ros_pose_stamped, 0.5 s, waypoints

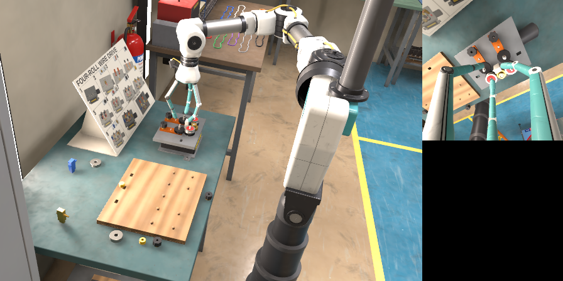R 452 -335 135, 0 0 -100, -83 -56 0, 46, tips 0 -30 200, 25 14 200, -25 15 200. Camera 86 879 918, 17 -80 -57, -95 -29 12
pose: {position: {x: 0.4521, y: -0.3354, z: 0.1346}, orientation: {x: -0.883, y: 0.470, z: 0.001, w: 0.000}}
gripper: {position: 0.0463}
thumb: {thumb_x: 0.0000, thumb_y: -0.0303, thumb_z: 0.2001}
index: {index_x: 0.0252, index_y: 0.0145, index_z: 0.1997}
middle: {middle_x: -0.0254, middle_y: 0.0147, middle_z: 0.1998}

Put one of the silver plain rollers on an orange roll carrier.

pose: {position: {x: 0.5476, y: -0.1499, z: 0.1349}, orientation: {x: -0.974, y: 0.229, z: 0.000, w: 0.001}}
thumb: {thumb_x: 0.0000, thumb_y: -0.0300, thumb_z: 0.2002}
index: {index_x: 0.0253, index_y: 0.0144, index_z: 0.1996}
middle: {middle_x: -0.0252, middle_y: 0.0147, middle_z: 0.1998}
